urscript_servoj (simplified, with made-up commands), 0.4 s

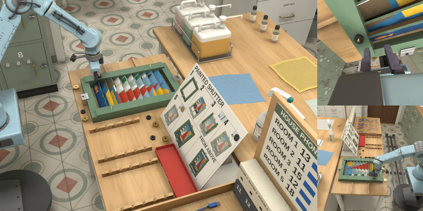R joints -32 37 -33 103 12 56 -23, 557 74 923, -1 0 -100, -12 -99 0, 31. Torso joints 495. Base. Camera 329 -1312 1968, 28 69 -67, 93 -36 2
servoj([-0.5510, 0.6517, -0.5808, 1.8051, 0.2104, 0.9805, -0.4005])
rq_move(146)
set_torso([0.495])
set_base([0.000, 0.000, 0.0000])

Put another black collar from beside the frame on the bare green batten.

servoj([-0.4206, 0.5253, -0.5825, 2.0439, 0.2312, 0.8147, -0.5466])
set_base([0.000, 0.000, 0.0003])
